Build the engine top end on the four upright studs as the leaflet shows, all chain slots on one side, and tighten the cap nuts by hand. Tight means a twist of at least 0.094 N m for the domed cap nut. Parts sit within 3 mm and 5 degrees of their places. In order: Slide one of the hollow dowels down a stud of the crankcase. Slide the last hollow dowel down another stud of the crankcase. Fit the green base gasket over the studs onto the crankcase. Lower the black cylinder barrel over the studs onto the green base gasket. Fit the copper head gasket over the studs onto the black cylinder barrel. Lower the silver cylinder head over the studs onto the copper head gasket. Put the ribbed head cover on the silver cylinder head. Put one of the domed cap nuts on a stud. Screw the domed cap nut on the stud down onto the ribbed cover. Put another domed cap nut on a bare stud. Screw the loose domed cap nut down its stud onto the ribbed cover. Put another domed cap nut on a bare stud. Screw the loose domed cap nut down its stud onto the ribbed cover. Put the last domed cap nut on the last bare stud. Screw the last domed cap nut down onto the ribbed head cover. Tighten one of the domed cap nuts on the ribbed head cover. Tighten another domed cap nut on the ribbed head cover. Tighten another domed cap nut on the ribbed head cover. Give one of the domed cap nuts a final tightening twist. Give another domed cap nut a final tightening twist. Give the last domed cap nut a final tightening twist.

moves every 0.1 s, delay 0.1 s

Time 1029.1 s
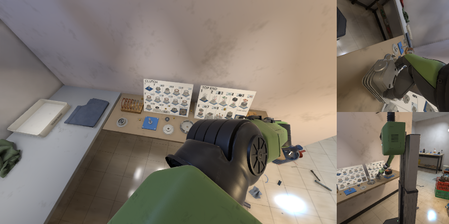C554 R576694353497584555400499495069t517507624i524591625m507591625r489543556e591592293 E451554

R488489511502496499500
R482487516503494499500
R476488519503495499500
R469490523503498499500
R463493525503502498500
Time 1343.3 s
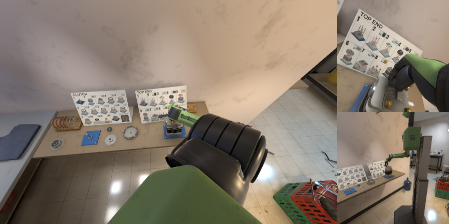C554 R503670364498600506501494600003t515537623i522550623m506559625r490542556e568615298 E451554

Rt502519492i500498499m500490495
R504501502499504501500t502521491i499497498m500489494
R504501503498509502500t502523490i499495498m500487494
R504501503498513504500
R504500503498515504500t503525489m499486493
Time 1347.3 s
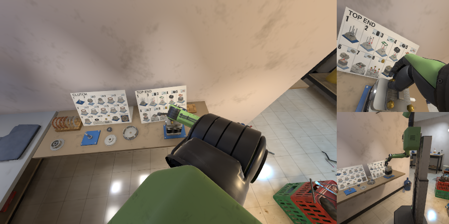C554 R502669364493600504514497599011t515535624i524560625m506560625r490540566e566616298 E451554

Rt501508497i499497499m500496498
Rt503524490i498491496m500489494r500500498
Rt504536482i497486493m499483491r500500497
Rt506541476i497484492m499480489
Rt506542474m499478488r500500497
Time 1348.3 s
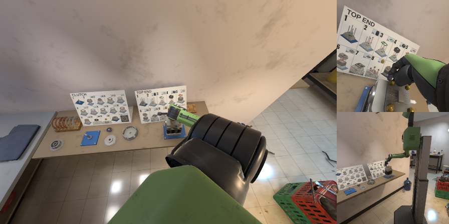C554 R502670365493600504513497599000t518568609i525546620m505552622r490540560e565616297 E451554

Ri499511506m501506504r500500506
Ri500506502m501502501
R499500500i500504501m501500500
R500500500m501500500
Rt498479508i501505502
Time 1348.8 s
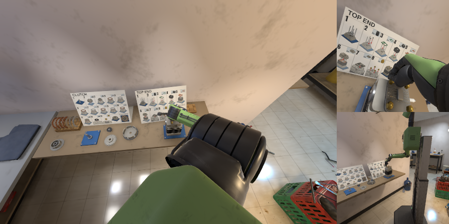C554 R502669365493600504513496599000t516558616i524552624m506556625r490540566e566616298 E451554

Rt498479507
Rt498479507i502505503
Rt497479507
R499498499500499499500t497472507i502512503m501508500
R498494498500497497500t497471507i502515503m501510501
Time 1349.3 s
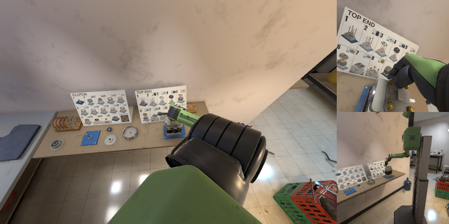C554 R502669365493600505513496599000t516556615i525553626m506555625r490540566e566616298 E451554

R497490497500496495500t496471507m500509501
R499490495500495495500t497473507i499504500
R500492496500496496500t499479506i498500499m500501500
R501495499500498497500t501497502
R500498501500499499500t501504500i499500499
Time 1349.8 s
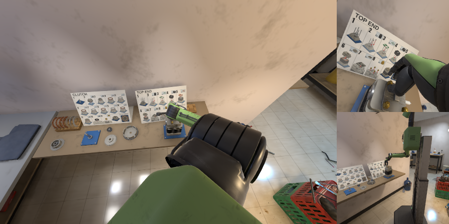C554 R502665364500600505506495600029t513522624i525566628m506565626r490540566e566615300 E451554

Rt501506500i499500499
Rt501504500
Ri500500499
Ri499499499
hold
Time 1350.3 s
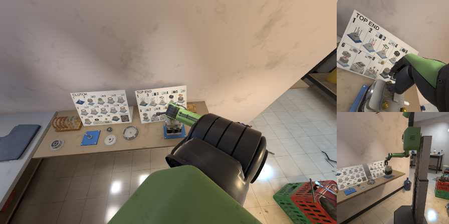C554 R502665364501600505506495600022t515528624i524565626m506565626r490540566e566615300 E451554

hold
R499503500
R500506499499499500500
R500507499499498499500
R500507499
R500507499499499500500
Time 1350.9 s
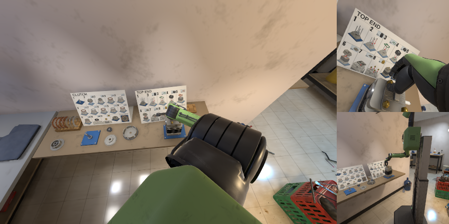C554 R502667364501600504504496600022t515528624i523565626m506565626r490540566e565616299 E451554

R500507499499499500500
hold
hold
R500500500
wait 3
R500500501t500503501i500495500m500495500
Rt500504501m500494500
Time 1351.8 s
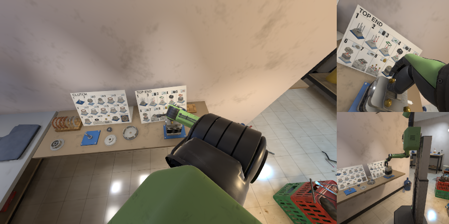C554 R502669364501600503503497600022t515528624i523564626m506565626r490540566e565617298 E451554

R500500501t500505500i500494500m500494500
Rt500507500i500496500m500498500
Rt501513496i499495498m499494497r500500499
Rt503525489i498489495m499487493r500500497
Rt503526487i498489494m499486492
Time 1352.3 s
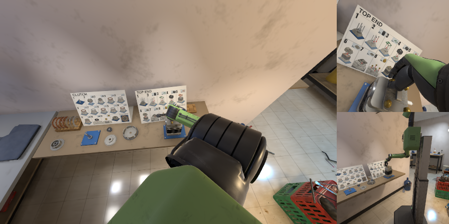C554 R502669364501600503503497600006t515537624i523555624m506559625r490540566e564617298 E451554

Rt502520491i499494497m499488494r500500497
Rt503528486i499490496m499483492r500500497
Rt504532482i498489495m499481490r500500497
Rt504533482m500480489r500500497
Rt503529485i499495498m498480490r500500497
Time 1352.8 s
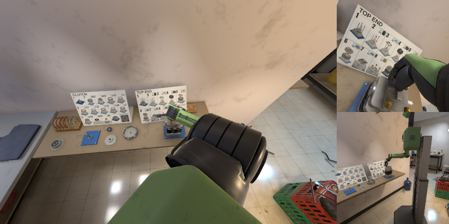C554 R502670364502600503503497600000t516539622i521545620m508560625r490540561e565617298 E451554

Rt502527487i502510505m498482492
Ri502513503
R500500502500500500500i500511501m497482491
R500500502i499510501m496480490
Ri498513502
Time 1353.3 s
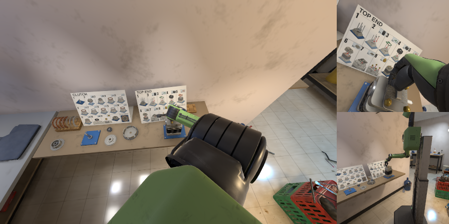C554 R502669364502600503503497600000t517540622i521549619m507560626r490540558e565617299 E451554

Ri498517505
Ri500521507
hold
hold
Ri503509502
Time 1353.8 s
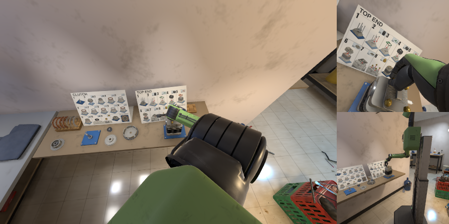C554 R502669364502600503503497600006t518541622i521562624m510561627r490540558e565617299 E451554

Ri503505500
Rt500526487
Rm495480490
hold
R500500502499505502500
